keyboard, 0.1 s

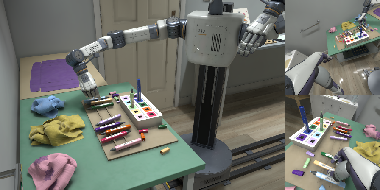R -229 593 1173, 28 92 28, 36 17 -92, 13, tips 15 27 125, 15 66 125, 7 43 74, -10 40 66, -21 39 60. L 434 294 1011, 0 98 21, 79 -12 59, 96, tips 15 12 123, 21 -106 124, 4 -106 125, -13 -107 122, -28 -104 102. Base. Camera 1456, 0 45 89, 100 0 0

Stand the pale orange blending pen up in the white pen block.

R> a1 f1
